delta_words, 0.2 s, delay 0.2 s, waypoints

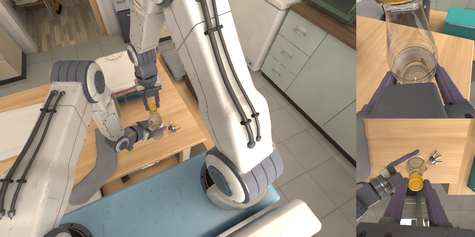R -100 563 430, 0 100 0, 94 0 33, 30. L -91 726 446, 52 57 63, 77 -1 -63, 59. Camera 1661, 0 83 55, 100 0 0

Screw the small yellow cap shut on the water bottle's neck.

R left 3 down 7 away 5 tipaway 0 close 30 L right 0 close 2
